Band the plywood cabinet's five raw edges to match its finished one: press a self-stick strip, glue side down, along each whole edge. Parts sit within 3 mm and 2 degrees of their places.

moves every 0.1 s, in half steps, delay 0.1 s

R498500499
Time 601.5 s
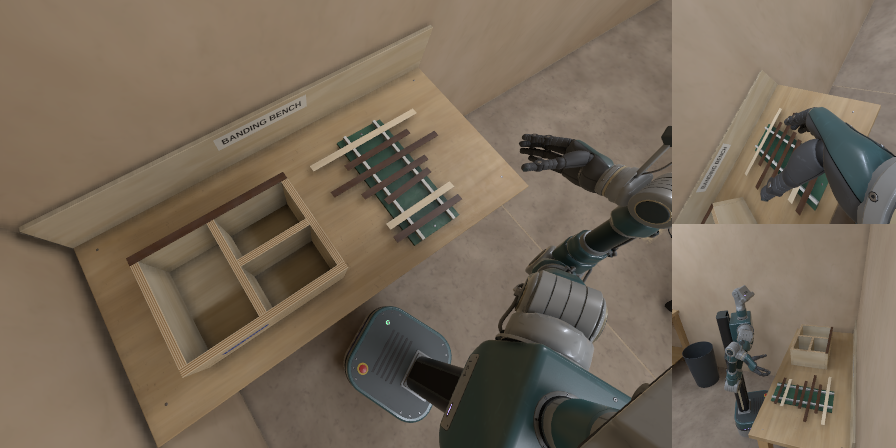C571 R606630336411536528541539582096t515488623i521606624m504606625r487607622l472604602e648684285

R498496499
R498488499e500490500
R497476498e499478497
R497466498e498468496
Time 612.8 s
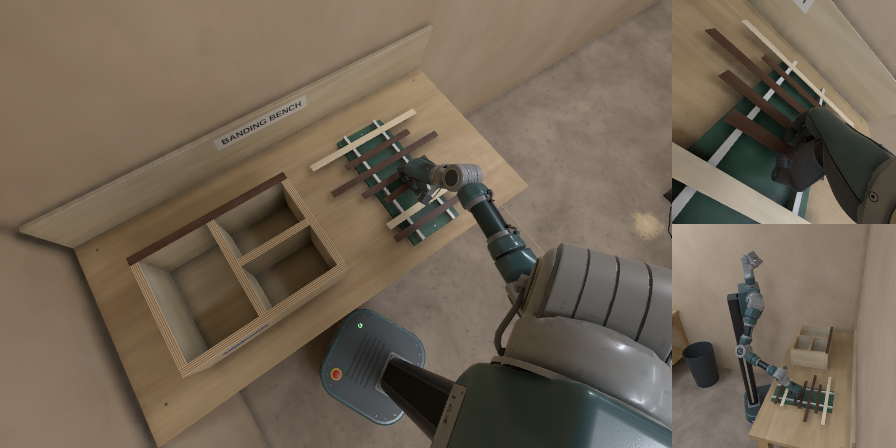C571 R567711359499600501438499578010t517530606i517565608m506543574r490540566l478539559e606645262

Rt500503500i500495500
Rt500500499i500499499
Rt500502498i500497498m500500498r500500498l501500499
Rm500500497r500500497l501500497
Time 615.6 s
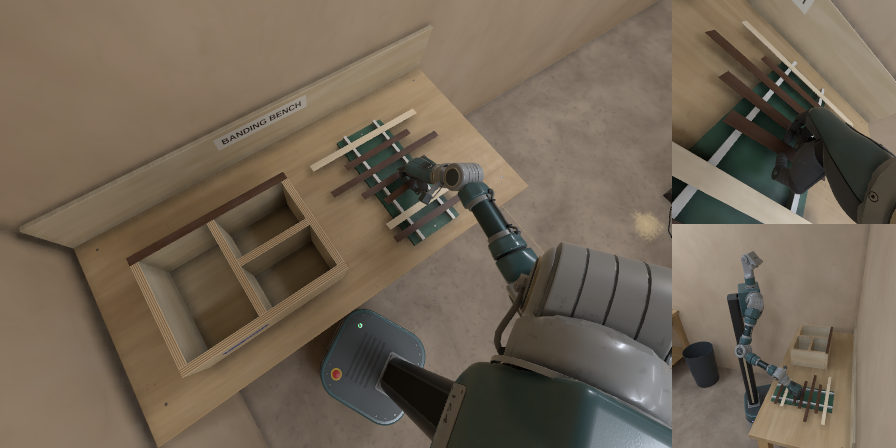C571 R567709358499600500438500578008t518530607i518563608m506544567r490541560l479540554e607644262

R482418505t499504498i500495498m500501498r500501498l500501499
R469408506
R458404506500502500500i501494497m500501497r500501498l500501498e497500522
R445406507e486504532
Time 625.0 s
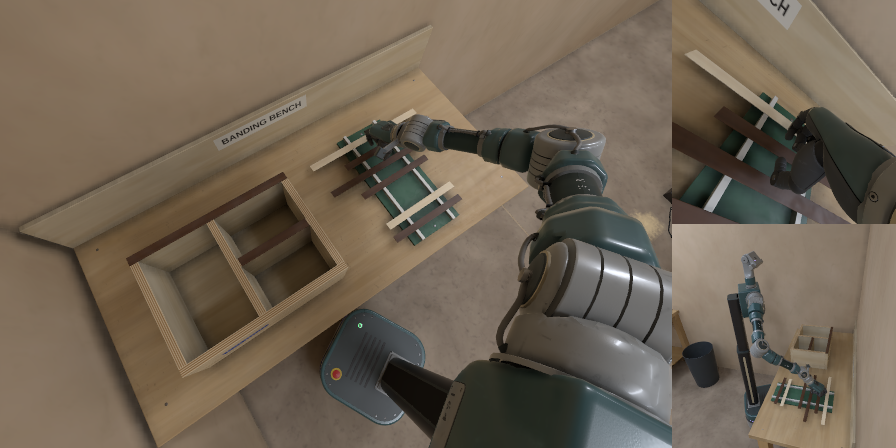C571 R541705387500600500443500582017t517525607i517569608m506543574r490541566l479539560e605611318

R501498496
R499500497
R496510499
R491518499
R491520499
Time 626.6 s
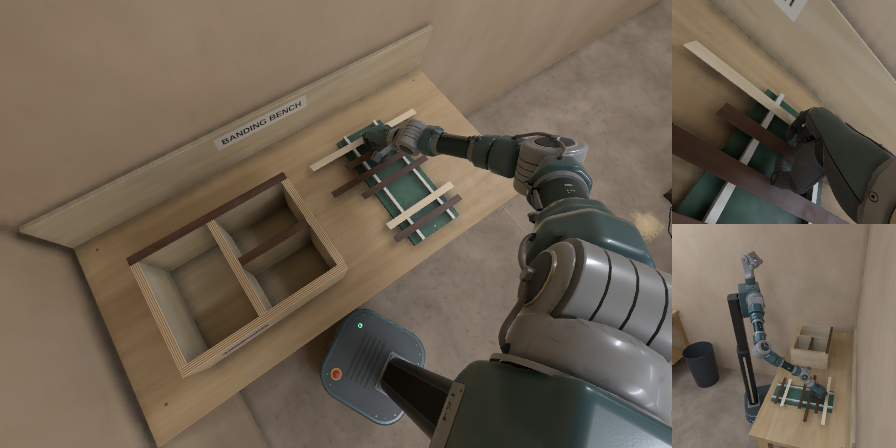C571 R540710388501600500443500582017t517525607i517569608m506543574r490541566l479539560e601616318

hold
R499498497t501504500i501495499
hold
R499498497i501495500
Rt500502500i500495500
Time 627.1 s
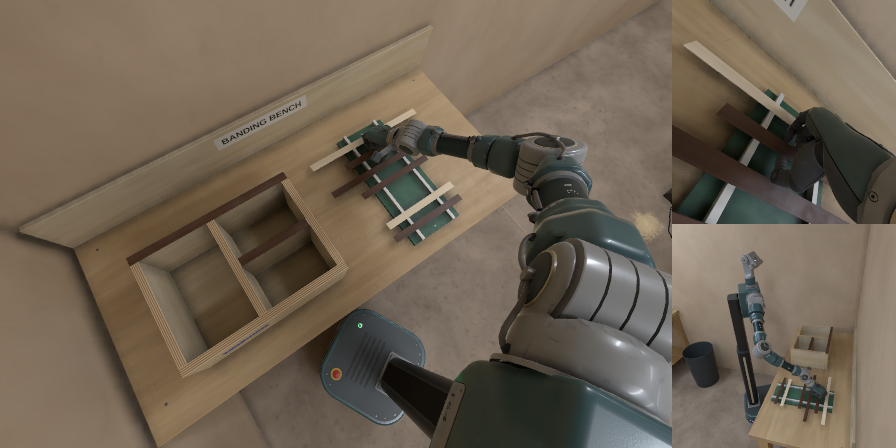C571 R540711388501600500443500582011t518528606i518565607m506543574r490541566l479539560e601616318

Rt500502500i500495500
Rt500501501i500499500
Rt500500499i500499499l500500499
Rt500502499i501497498m500500497r500500497l501500498
Rt500503498i501495497l501500497
Rt500504499i501494498m500500497r500500497
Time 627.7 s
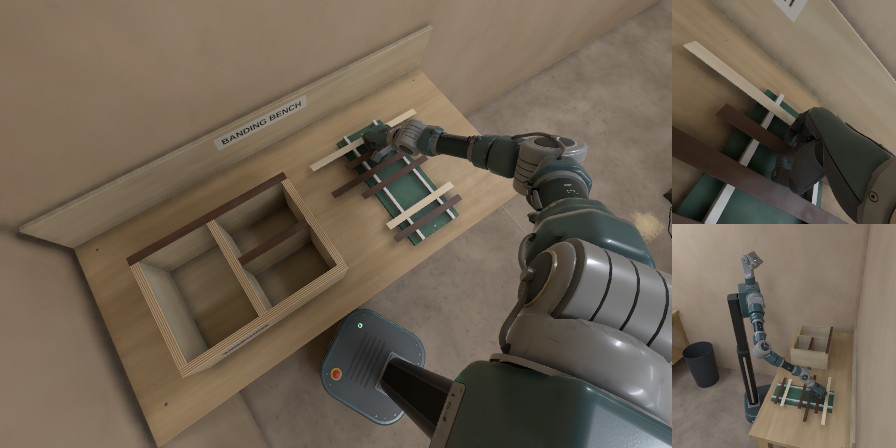C571 R540711388500600500443500582009t518529606i518562607m506543573r490541565l479539559e601616318

Rt500503499i500496499m500500497r500500497l501500497
R501496496t500502499m500500497r500500497
R499490494m500500497r500500497
R493476493r500501498l500501499
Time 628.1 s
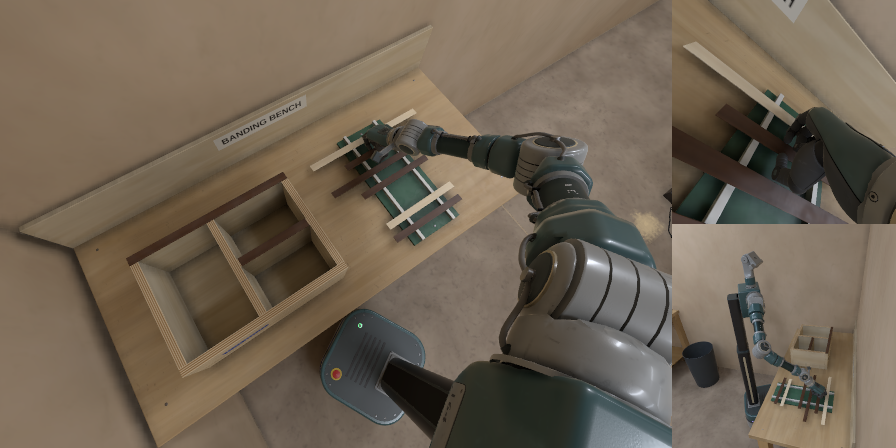C571 R540710388500600500443500582007t518530606i518562608m506543569r490540561l479539555e601615318

R482458488
R467446478500490500500
R452442468500478500500
R444442461500470500500
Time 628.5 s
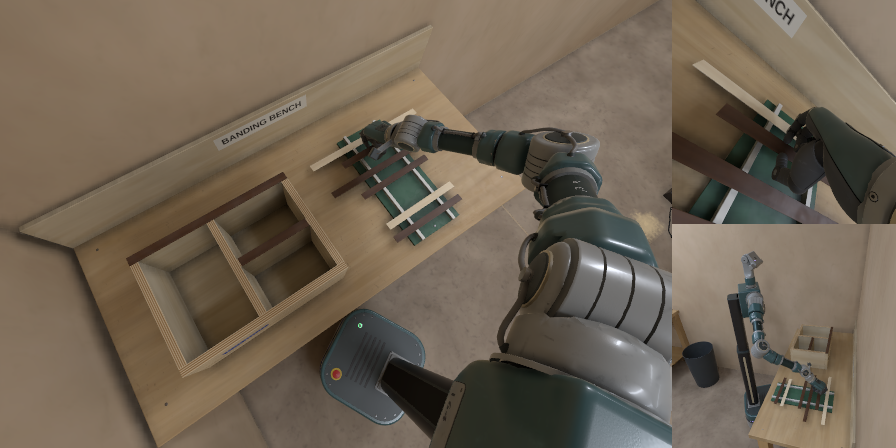C571 R536703385500600500441500581007t518531606i518562608m507543567r490541560l479540554e604612319

R443444455499464502500
R447448453499462502500
R450450452500462500500
R453454452500462500500
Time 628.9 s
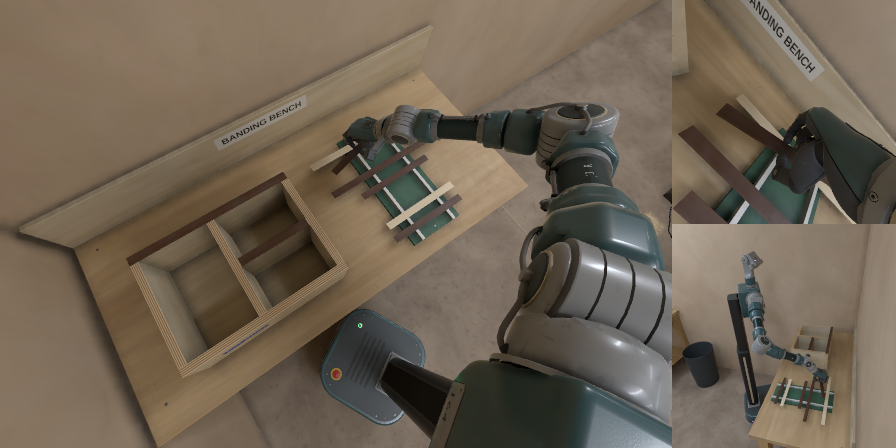C571 R524691377500600501422500563007t518531606i518562608m507543567r490541560l479540554e604601324

R457456450499462502500
R459458449499462502500
R459458449500462500500
R462462446500462500500
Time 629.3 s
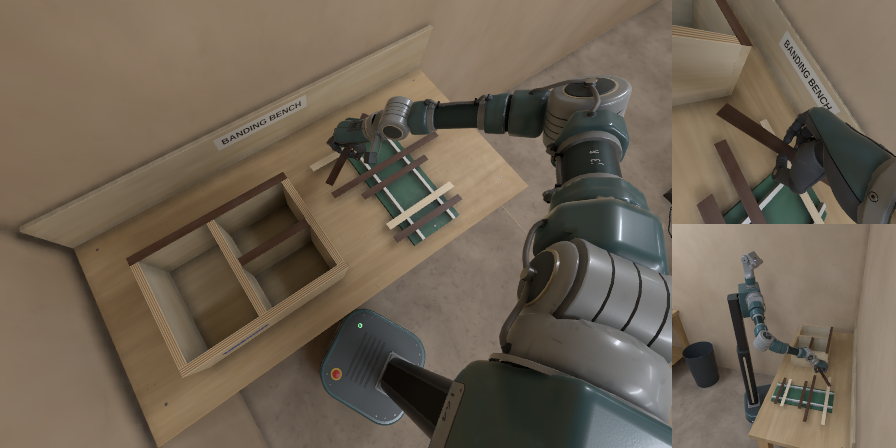C571 R515683368501600501409500541007t518531606i518562608m507543567r490541560l479540554e602593328

R463462447501462503500
R467464445499462502500
R468462443500462500500
R468464440500462500500
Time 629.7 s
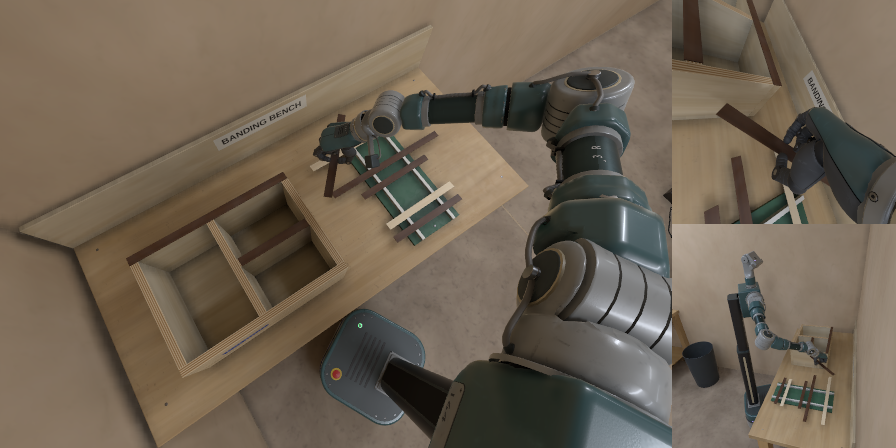C571 R507675357500600501401500514007t518531606i518562608m507543567r490541560l479540554e600592329

R469466438499462502500
R469466434499462502500
R472468431500462500500
R475470426500464500500
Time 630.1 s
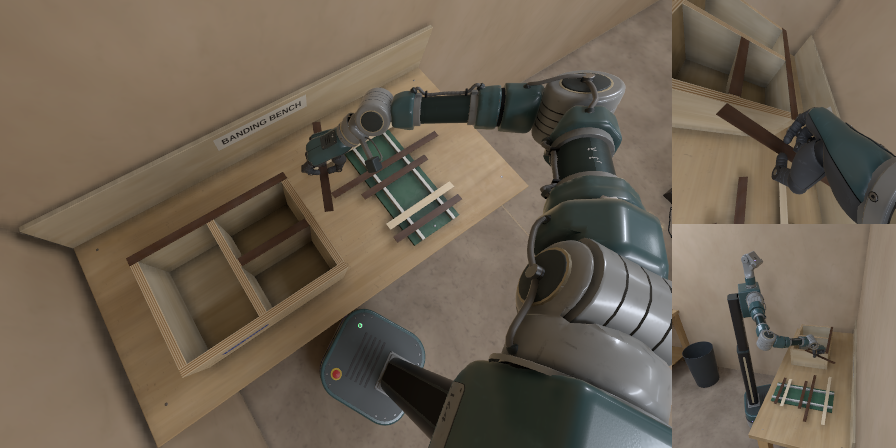C571 R499667343500600501402500481007t518531606i518562608m507543567r490541560l479540554e598594330

R478472421500464500500
R481480410499462502500
R484490405499464502500
R490510414500476500500
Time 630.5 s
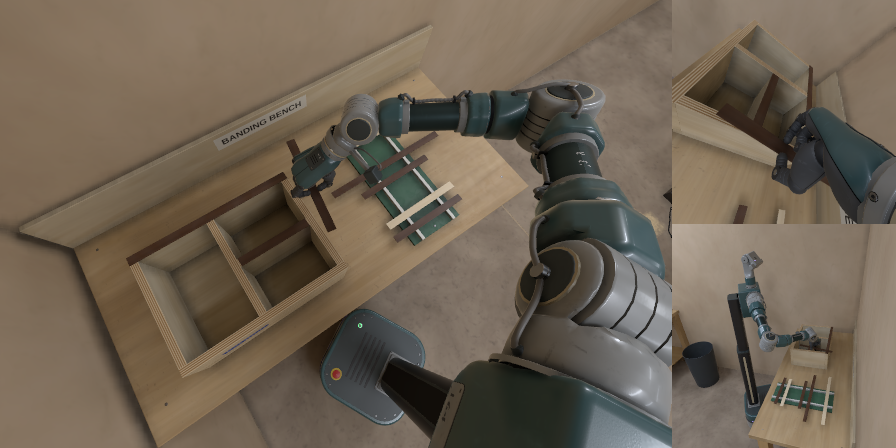C571 R494662326499600501411500454007t518531606i518562608m507543567r490541560l479540554e594599330

R495528432500490500500
R500540457
R503538478
R503522492
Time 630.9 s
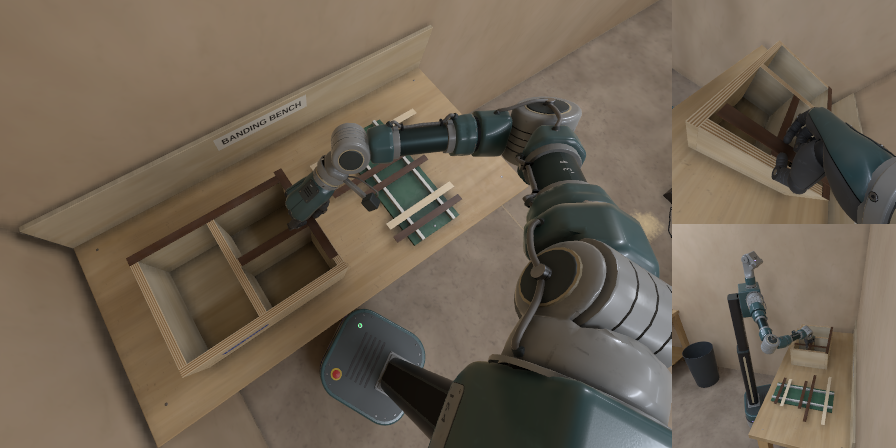C571 R493667311499600501417500445007t518531606i518562608m507543567r490541560l479540554e592606328

R501506496
R499500497
hold
hold
hold
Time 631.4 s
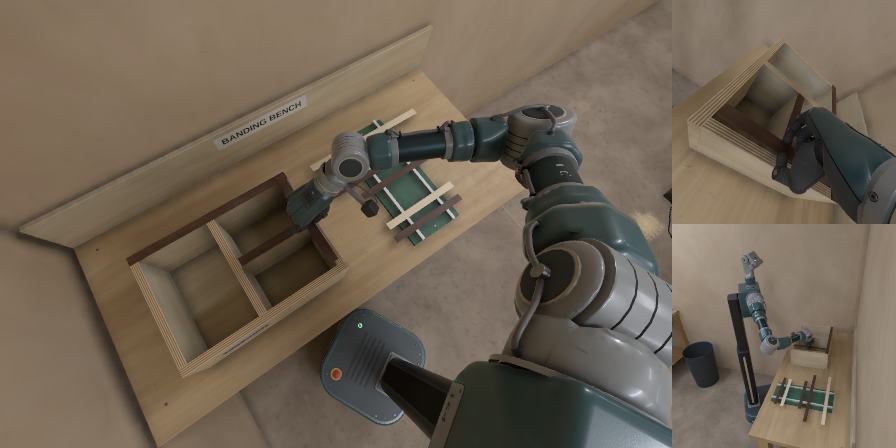C571 R493670311499600501417500445007t518531606i518562608m507543567r490541560l479540554e591607327

R500498500
hold
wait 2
R506502499502498501500
R513506499
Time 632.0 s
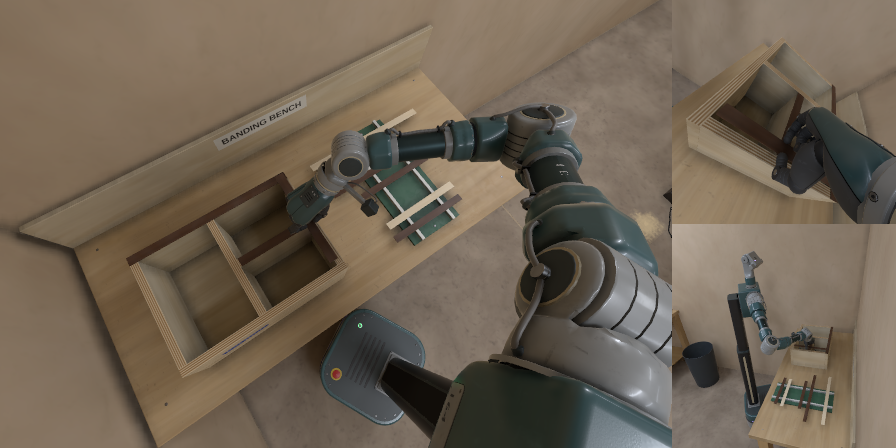C571 R493670311499600501417500445007t518531606i518562608m507543567r490541560l479540554e591607327

R516510498501498498500
R514510497
R511512498
R508512498
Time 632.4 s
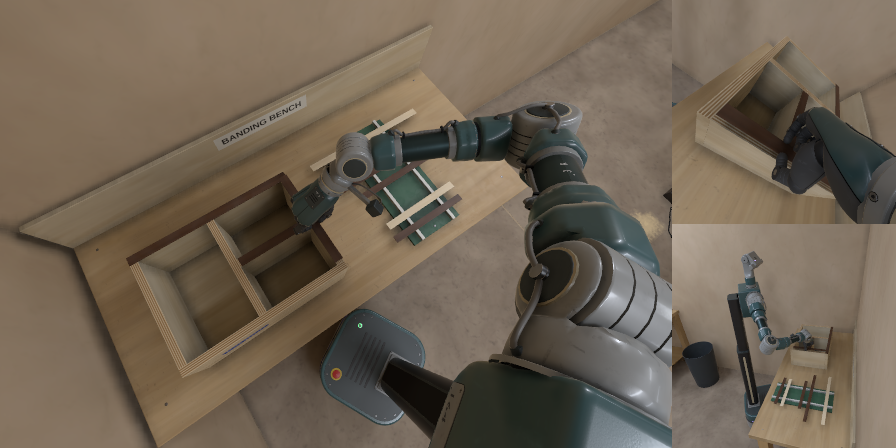C571 R495672311500600502417501444007t518531606i518562608m507543567r490541560l479540554e593606327

R506514499
R502514497
R501510496
R501506496
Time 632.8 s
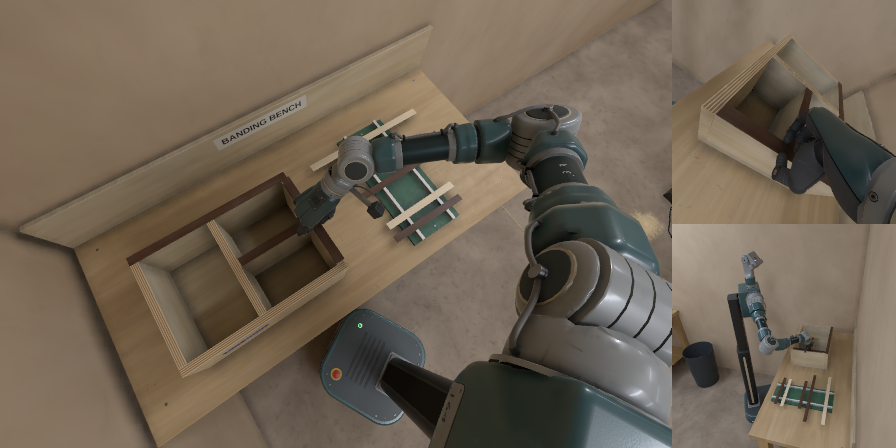C571 R496675312500600502417501444007t518531606i518562608m507543567r490541560l479540554e593607327

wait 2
R501498498
hold
Ri500497499m500501499l500501499
R499502497t500501500i500499500m500500499l500501500
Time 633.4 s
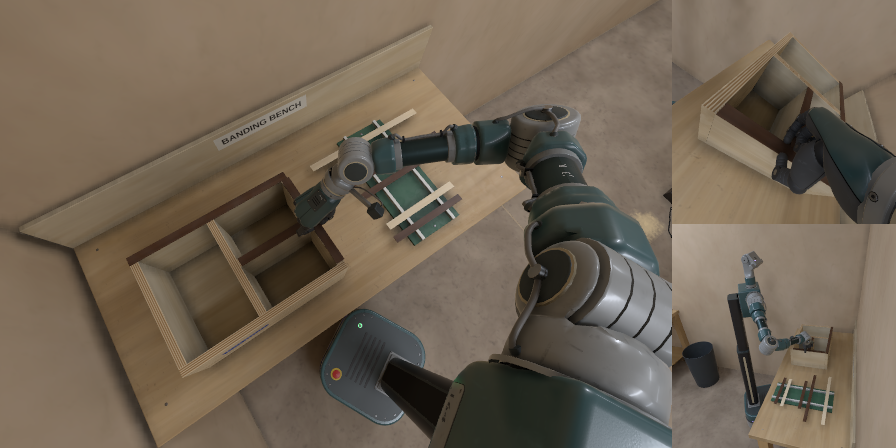C571 R497676312500600502417501444007t518531606i518562608m507543567r490541560l479540554e593607326

R499504497501498498500t500499500i500501500m500499500l500499500
Rt500498500i500501500m500499501l500499501
R501502498t500497500i500502500
R502502497t500497500i500503500
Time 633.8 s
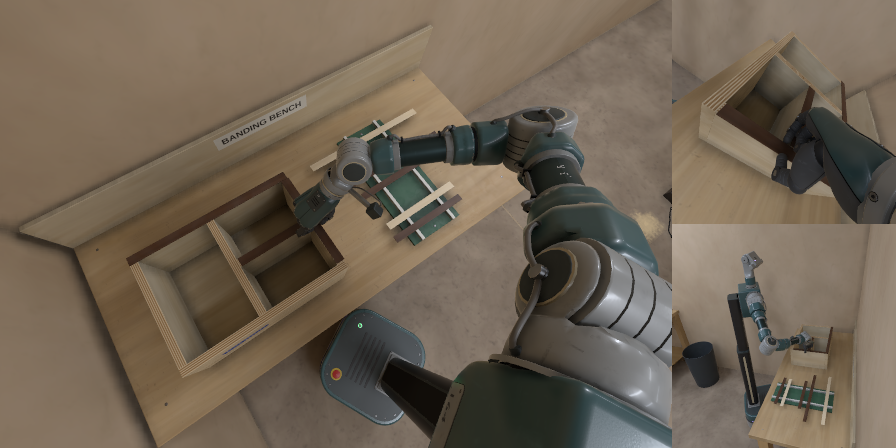C571 R496677312501600502418502443008t518530606i518563608m507543567r490541560l479540554e593608326

Rt499496500i499506500m500500503r500500502l501500502
Rm500500504r500499504l500500503
Rm500501505r500499505
Rm500501504r500499503
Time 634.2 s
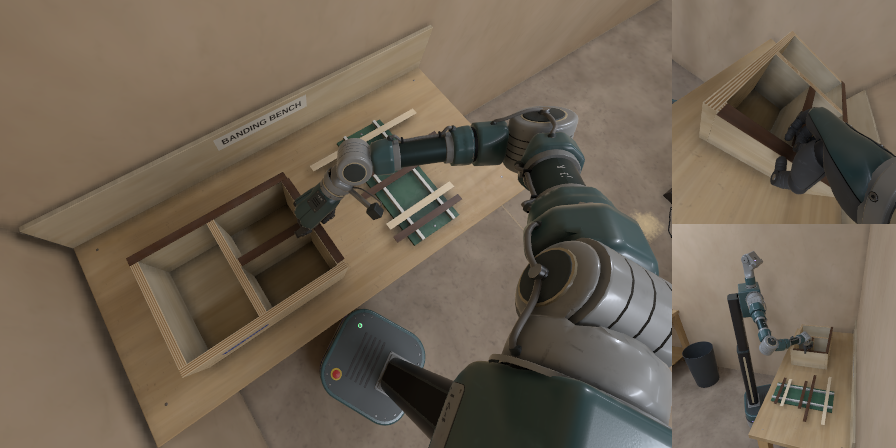C571 R497677312501600502418502443016t517525606i517569608m507543571r490541562l479539557e593608326

Rr500500502l500500502
R499498497r500500502
R499490497
R501480498
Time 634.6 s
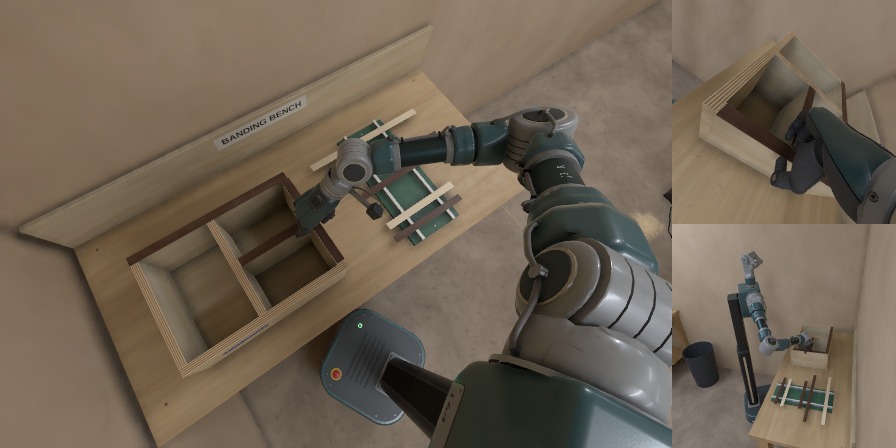C571 R496677312501600502418502443017t517525606i517569608m506544574r490540566l478539559e593608326

R501468503502500504500
R500462507506502506500
R502462518509508511500
R503466531513512516500
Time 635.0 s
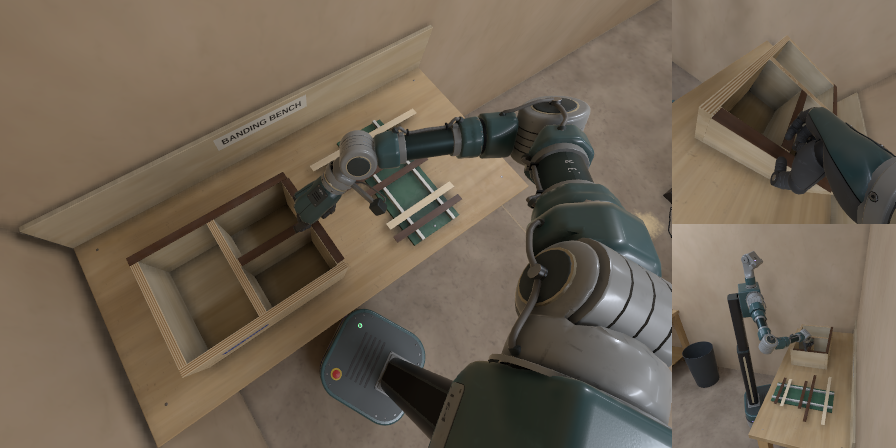C571 R496671313498600504418501443017t517525606i517569608m506544574r490540566l478540559e594604328

R507476540516518520500
R507486543517522521500
R510494543519524522500
R513500542519522522500
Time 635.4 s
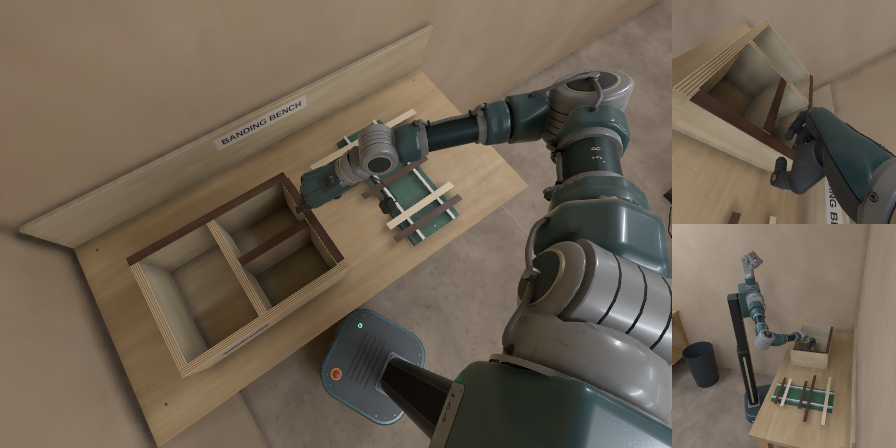C571 R497666322486598516411495454017t517525606i517569608m506544574r490540566l478540559e600592329

R514504536517520521500
R513508530516520520500
R513512530516522523500
R519514537518524524500
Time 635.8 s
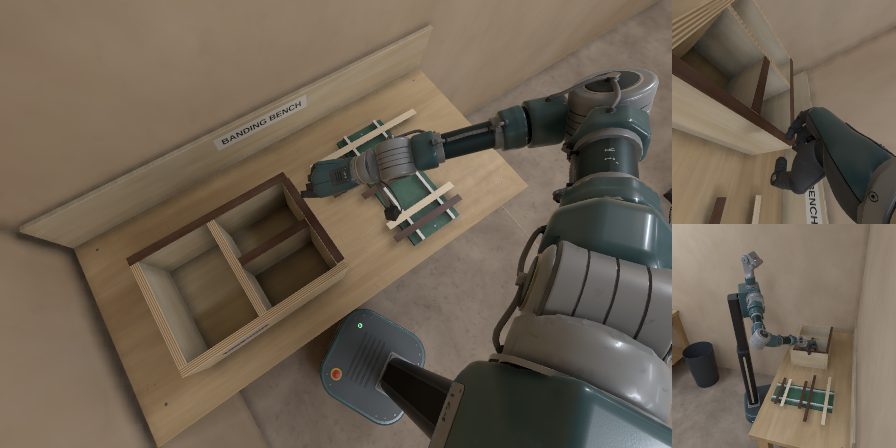C571 R498666332473590533407483469017t517525606i517569608m506544574r490540566l478540559e607589327

R523514537519524522500
R522516536519524522500
R520520535518524524500
R521522533518524524500
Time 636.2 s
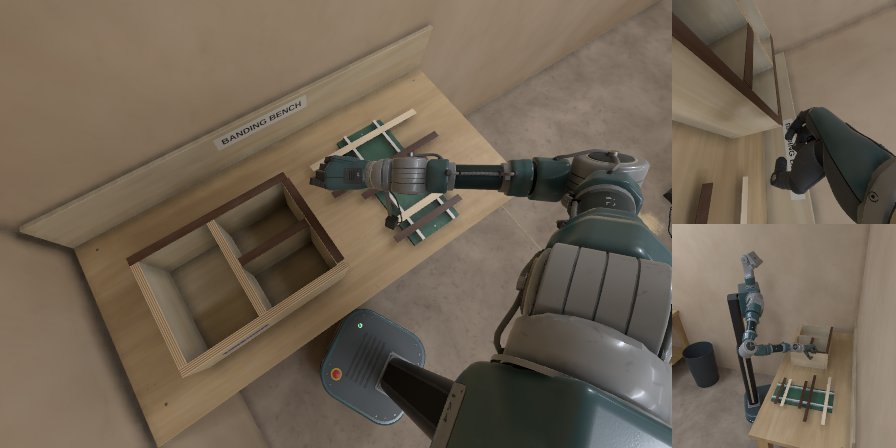C571 R503669342465579550406469483017t517525606i517569608m506544574r490540566l478540559e618611308

R525524531514526522500
R528524533510528521500
R533528534504530519500
R539532535496530517500
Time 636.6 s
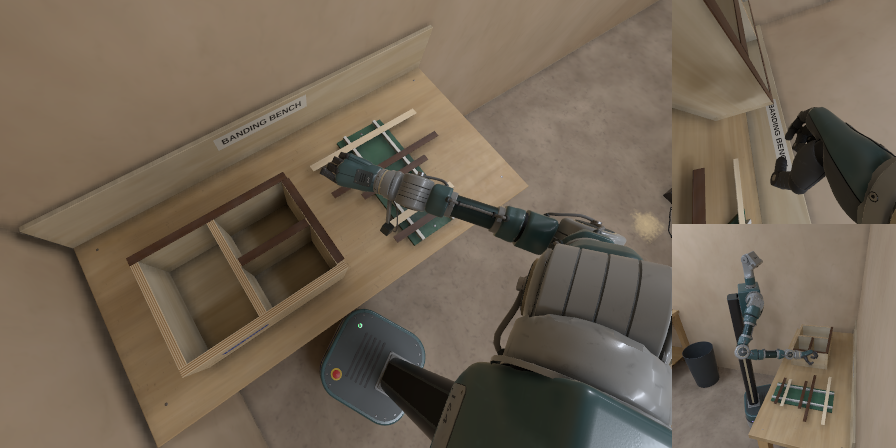C571 R509674350464569563411455498017t517525606i517569608m506544574r490540566l478540559e619629284

R540532534488530511500
R538528530481528507500
R535524523476526503500
R534522520476526501500
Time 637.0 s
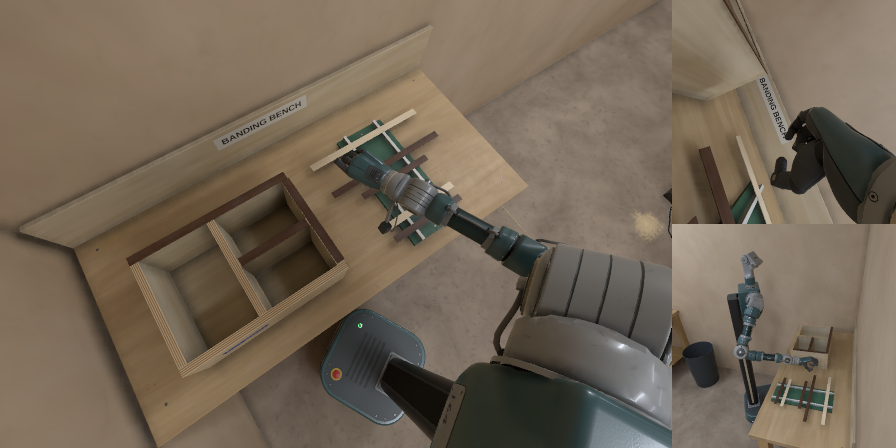C571 R517681356471572563416449519017t517525606i517569608m506544574r490540566l478540559e615637272

R536522519474524499500
R535522516472524498500e502496508
R536520514471524497500e501494513
R536520514472522496500e501496513
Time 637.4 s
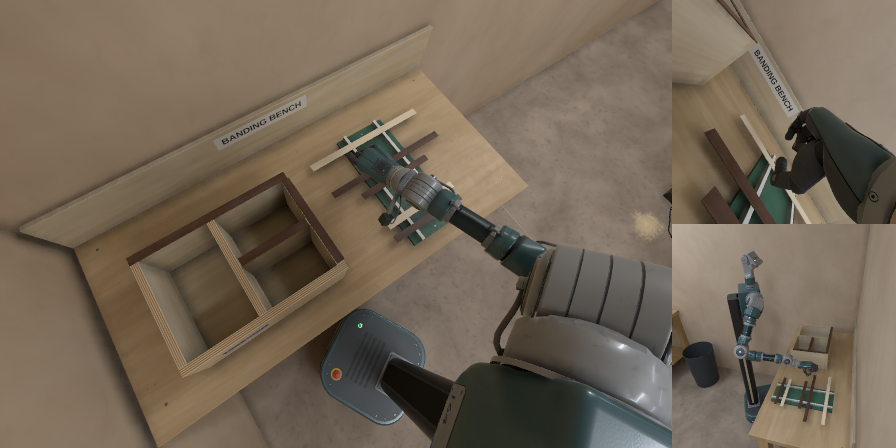C571 R527687361482585550423457547017t517525606i517569608m506544574r490540566l478540559e614638270

R536522512472522496500
R538522511472522496500
R539522509470522494500
R541522508470522494500
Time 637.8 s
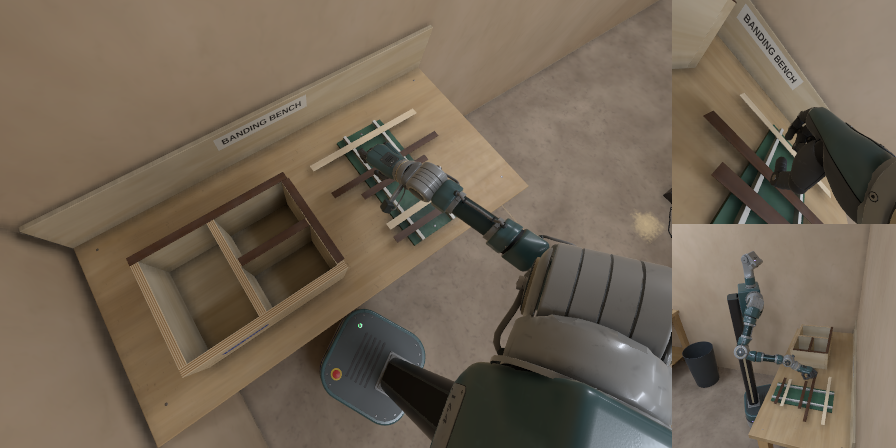C571 R536692363491594532431471567017t517525606i517569608m506544574r490540566l478540559e614638273

R542524506472522496500
R545526504472520496500
R547526502473514494500
R549528499476506493500
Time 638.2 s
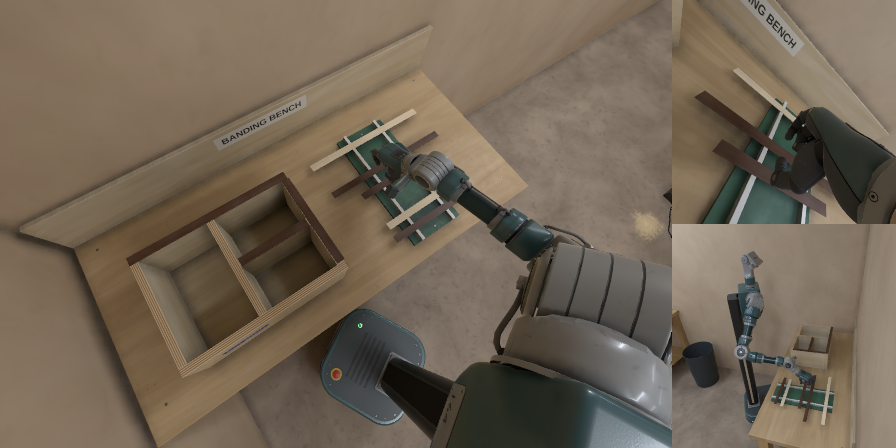C571 R544697364497599514441487580017t517525606i517569608m506544574r490540566l478540559e615636277

R541526496483500496500
R533524493
R519516493
hold
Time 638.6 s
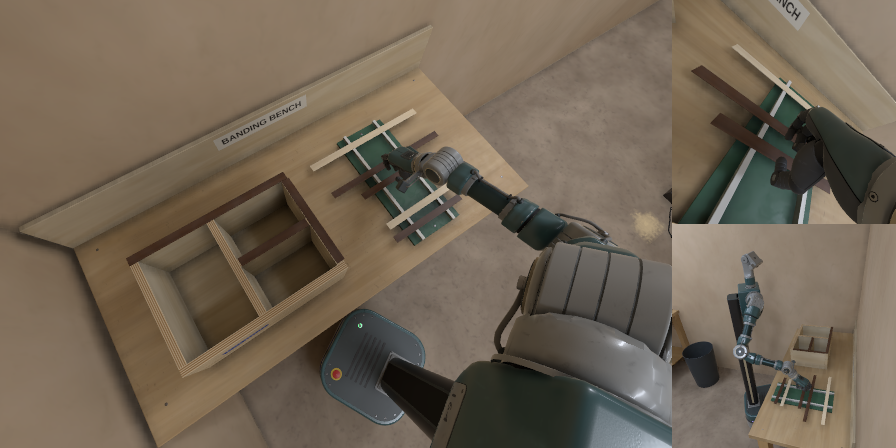C571 R554704363500600501443499582017t517525606i517569608m506544574r490540566l478540559e619631281

hold
hold
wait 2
R497498501
hold
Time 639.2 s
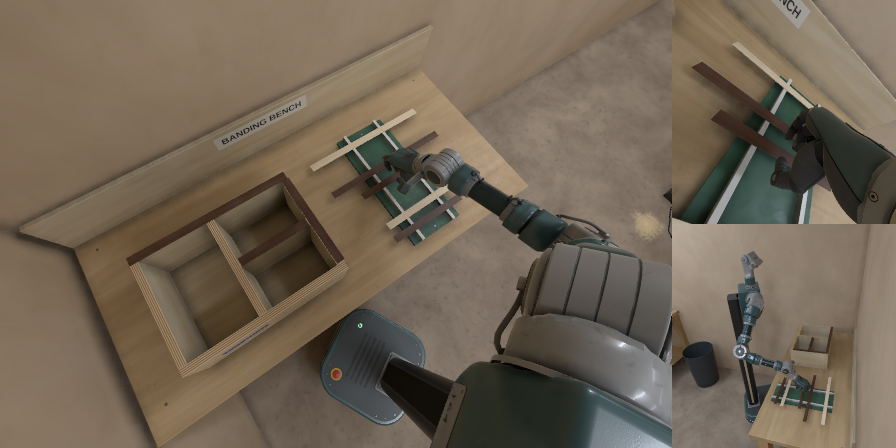C571 R554704363500600501443499582017t517525606i517569608m506544574r490540566l478540559e619631281

R497500498
hold
hold
R497514498498500499500
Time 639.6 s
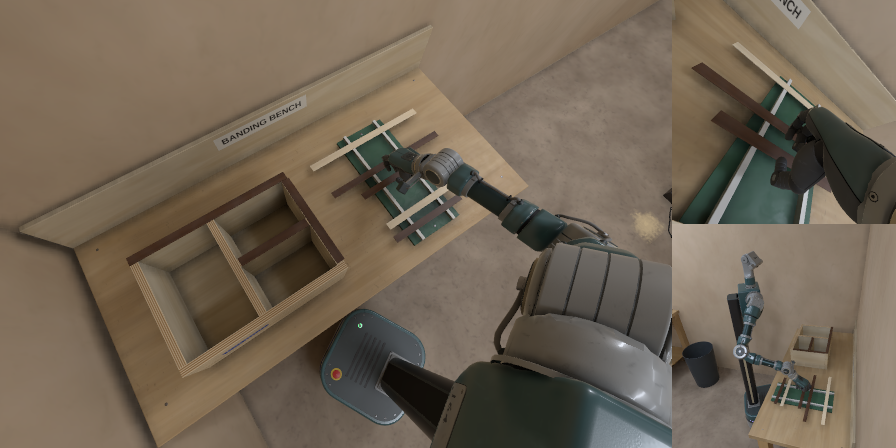C571 R553704363500600501443499582017t517525606i517569608m506544574r490540566l478540559e619631281

R495530497
R495534497
R497528498
R499516497
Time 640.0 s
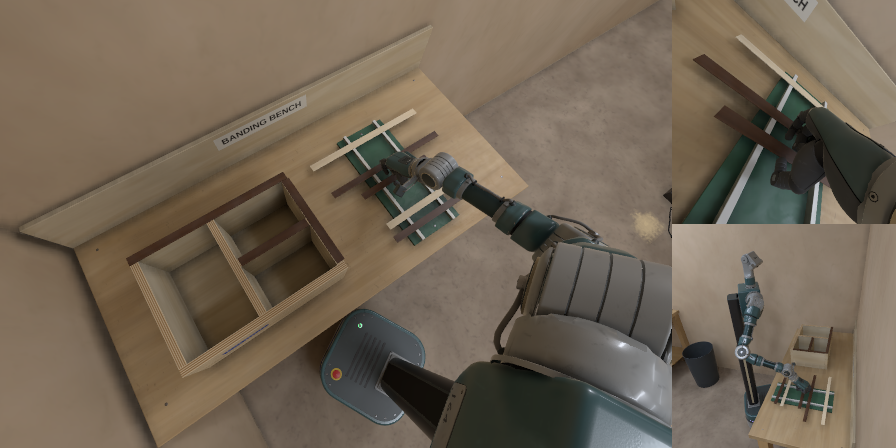C571 R553710363500600500443500582017t517525606i517569608m506544574r490540566l478540559e617633281

R499504497499500502500
hold
hold
R498498499t501503500i501497499
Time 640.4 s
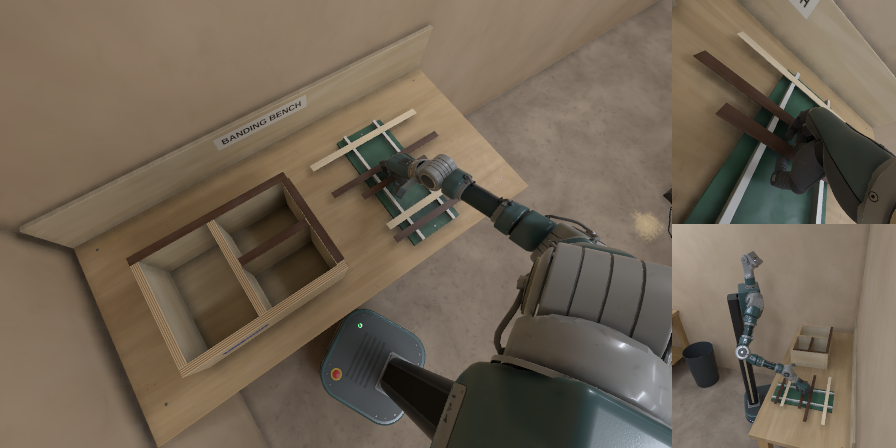C571 R553711363500600500443500582017t517525606i517569608m506544574r490540566l478540559e616633282

R497498501t501505500i501495500
Ri501495500
Ri500495500
Ri500495500
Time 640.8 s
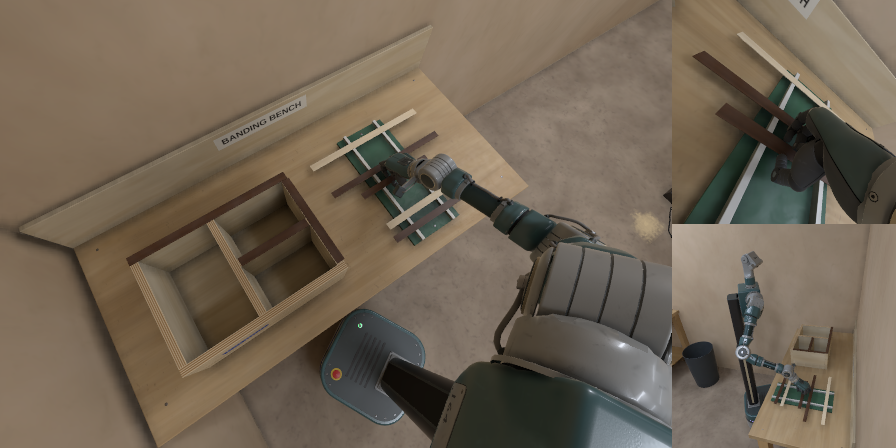C571 R553711363500600500443500582011t517529606i518565608m506544574r490540566l478540559e616633282

Rt500498500i500497500
Rt500499499i501498499r500500499
Rt500502499i501498498m500500498r500500497l501500498
Rt500503499m500500497
Rt500504499i500497499m500500497r500500497l501500497
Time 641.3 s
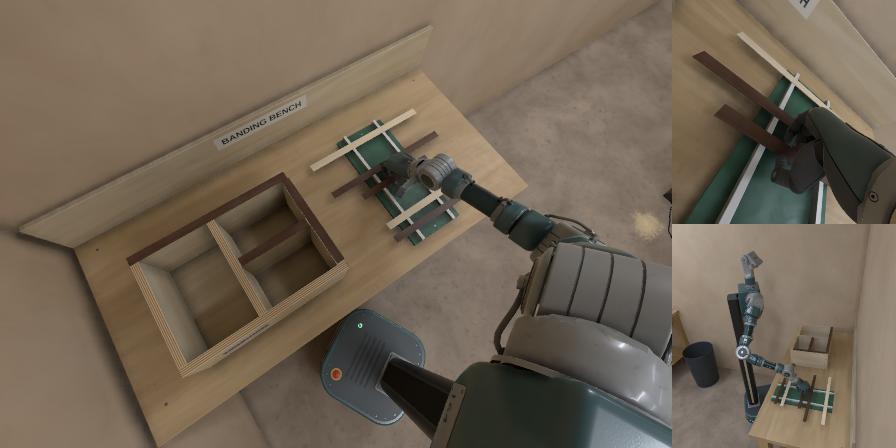C571 R553711363500600500443500582009t517528606i518562607m507544573r490540565l478540559e616633282

Ri500496499m500500497r500500497
Rm500500497l500500498
Rm500500497r499501498l500501498
Rm500500497r499501498
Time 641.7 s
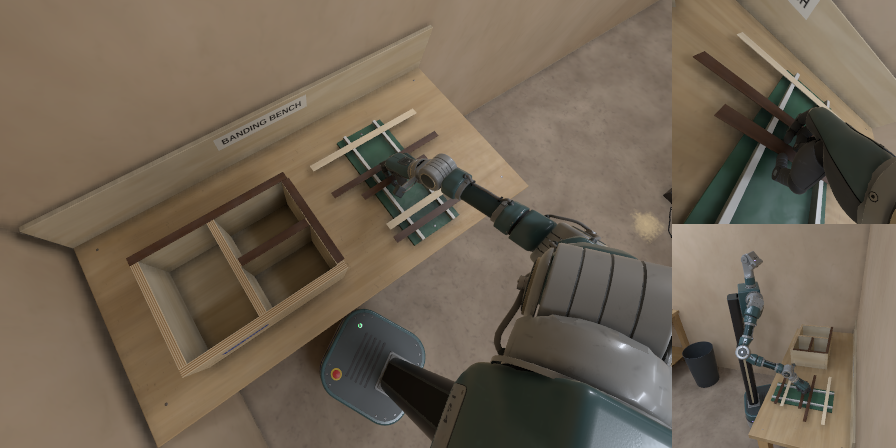C571 R553711363500600500443500582008t517530606i518562608m507544569r491540562l479540556e616633282

hold
hold
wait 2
R498496499
R498490499
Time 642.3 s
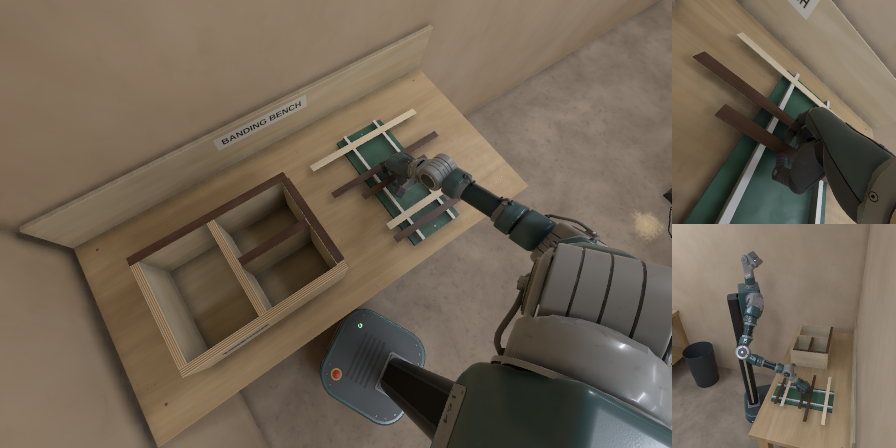C571 R553711363500600500443500582008t517530606i518562608m507544566r490541560l479541554e616633282

R497474498
R495456497
R487438494500496500500
R476426489500490500500
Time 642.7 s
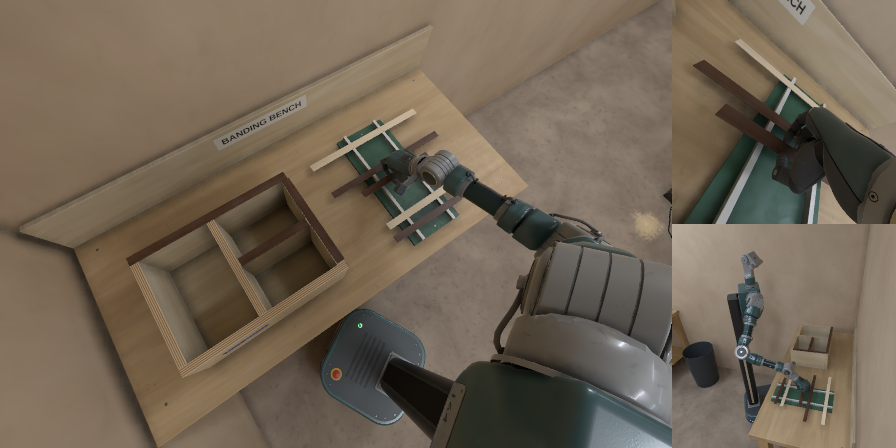C571 R552706363500600500443500582008t517531606i518562608m507544566r490541560l479541554e618632282

R461420479500482500500
R447418472500476500500
R436424462500470500500
R430432458500468500500
